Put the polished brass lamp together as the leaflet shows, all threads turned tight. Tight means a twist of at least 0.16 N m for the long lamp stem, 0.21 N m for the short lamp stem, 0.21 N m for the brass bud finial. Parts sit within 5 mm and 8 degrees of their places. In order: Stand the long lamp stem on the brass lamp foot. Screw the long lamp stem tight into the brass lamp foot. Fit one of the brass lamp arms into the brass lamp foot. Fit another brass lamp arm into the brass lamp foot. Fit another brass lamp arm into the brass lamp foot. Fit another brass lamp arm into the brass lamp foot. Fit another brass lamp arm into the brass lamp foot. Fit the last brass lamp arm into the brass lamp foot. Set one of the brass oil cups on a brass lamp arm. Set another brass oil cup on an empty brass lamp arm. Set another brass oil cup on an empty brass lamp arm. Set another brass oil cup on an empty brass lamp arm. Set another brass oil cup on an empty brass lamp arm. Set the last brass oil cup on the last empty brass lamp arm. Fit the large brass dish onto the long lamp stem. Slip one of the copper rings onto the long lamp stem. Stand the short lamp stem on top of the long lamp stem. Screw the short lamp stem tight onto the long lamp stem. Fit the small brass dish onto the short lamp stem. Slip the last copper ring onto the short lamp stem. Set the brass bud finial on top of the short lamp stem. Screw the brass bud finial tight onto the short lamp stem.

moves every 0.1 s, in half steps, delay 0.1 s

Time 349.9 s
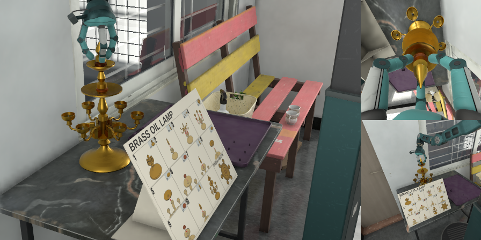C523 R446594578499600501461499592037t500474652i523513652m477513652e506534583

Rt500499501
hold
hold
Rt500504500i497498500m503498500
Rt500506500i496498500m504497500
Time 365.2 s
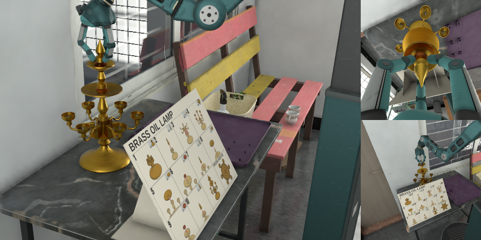C523 R447594578500600501594499534030t500478652i521512652m480511652e524560577

R499500503500382500500
R498500501498380501500t500498500m499500500
R498500501498382501500m499501500
R498498501500384500500
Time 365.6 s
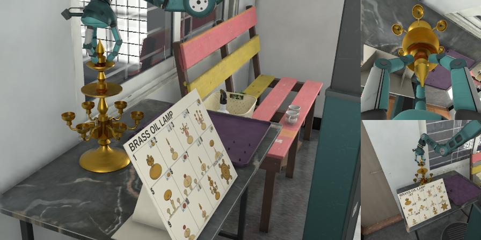C523 R447595578500600502537498593035t500474652i523513652m478513652e517551582

R500498500500400500500t500499500
R500498500499418498500
R500500500499440498500
R502498499500470500500m499500500
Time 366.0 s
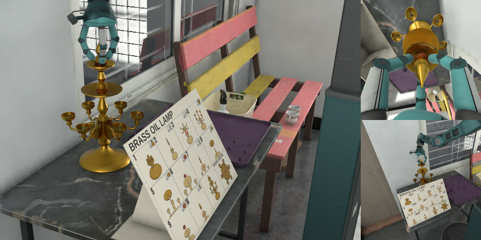C523 R446595578499600501464499593037t500473652i523513652m477513652e506534583

R502500499500492500500
hold
hold
hold
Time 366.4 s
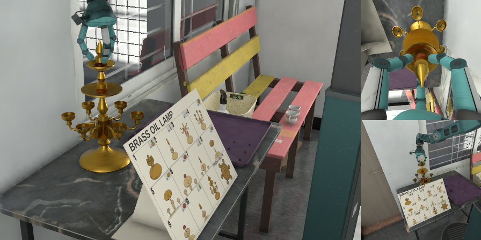C523 R446594578499600500452499588038t500473652i523513652m476514652e503528583

hold
hold
R501502502
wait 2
R500500500
